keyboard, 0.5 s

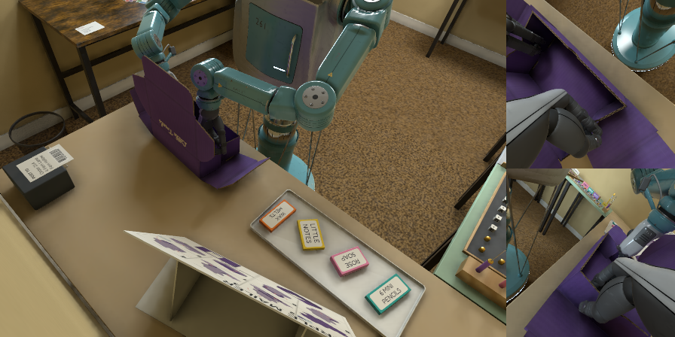R -180 751 861, 0 100 0, 71 0 -70, 2, tips 15 37 124, 22 54 126, 4 54 125. L -35 725 680, 44 66 -60, 55 -73 -40, 0, tips 13 -35 123, 21 -43 123, 4 -43 119. Base. Camera 790, 6 76 65, 100 -8 0

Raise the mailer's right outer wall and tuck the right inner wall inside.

R> z45 thumb 0 -24 0 index -1 27 -2 middle 0 23 0 L> index 1 -1 -1
